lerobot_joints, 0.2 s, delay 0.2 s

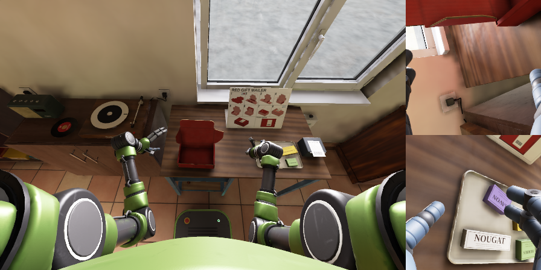R joints 17 -7 103 22 -82 38, 530 -331 123, 63 -31 -71, 22 -80 55, 68, tips 0 -42 146, 12 44 147, -12 43 147. L joints 21 -2 107 16 -97 -61, 536 248 194, 62 -58 -53, -39 36 -85, 126, tips 0 75 145, 12 -74 147, -12 -74 147. Torso joints 714. Base. Head 0 58. Camera 102 0 946, 53 0 -85, 0 -100 0
{"right_j1.pos": 16.8, "right_j2.pos": -6.9, "right_j3.pos": 103.5, "right_j4.pos": 21.6, "right_j5.pos": -81.7, "right_j6.pos": 38.1, "right_grip.pos": 54, "right_thumb_x.pos": 0.0, "right_thumb_y.pos": -42.0, "right_thumb_z.pos": 145.6, "right_index_x.pos": 11.5, "right_index_y.pos": 44.2, "right_index_z.pos": 146.6, "right_middle_x.pos": -11.5, "right_middle_y.pos": 42.6, "right_middle_z.pos": 146.7, "left_j1.pos": 20.8, "left_j2.pos": -1.6, "left_j3.pos": 106.7, "left_j4.pos": 16.2, "left_j5.pos": -96.7, "left_j6.pos": -60.7, "left_grip.pos": 100, "left_thumb_x.pos": 0.0, "left_thumb_y.pos": 74.9, "left_thumb_z.pos": 145.5, "left_index_x.pos": 11.5, "left_index_y.pos": -73.8, "left_index_z.pos": 146.6, "left_middle_x.pos": -11.5, "left_middle_y.pos": -74.1, "left_middle_z.pos": 146.7, "t1.pos": 714.2, "forward.pos": 0.0, "left.pos": 0.0, "turn_left.pos": 0.0, "pan.pos": 0.0, "tilt.pos": 57.9}

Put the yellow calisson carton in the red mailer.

{"right_j1.pos": 25.2, "right_j2.pos": 3.3, "right_j3.pos": 92.4, "right_j4.pos": 25.1, "right_j5.pos": -78.8, "right_j6.pos": 70.2, "right_grip.pos": 57, "right_thumb_x.pos": 0.0, "right_thumb_y.pos": -44.5, "right_thumb_z.pos": 145.6, "right_index_x.pos": 11.5, "right_index_y.pos": 43.7, "right_index_z.pos": 146.6, "right_middle_x.pos": -11.5, "right_middle_y.pos": 43.8, "right_middle_z.pos": 146.7, "left_j1.pos": 20.8, "left_j2.pos": -1.7, "left_j3.pos": 106.7, "left_j4.pos": 16.2, "left_j5.pos": -96.7, "left_j6.pos": -60.7, "left_grip.pos": 100, "left_thumb_x.pos": 0.0, "left_thumb_y.pos": 74.9, "left_thumb_z.pos": 145.4, "left_index_x.pos": 11.5, "left_index_y.pos": -74.0, "left_index_z.pos": 146.9, "left_middle_x.pos": -11.5, "left_middle_y.pos": -74.0, "left_middle_z.pos": 146.9, "t1.pos": 714.2, "forward.pos": 0.0, "left.pos": 0.1, "turn_left.pos": 0.0, "pan.pos": 0.0, "tilt.pos": 57.9}
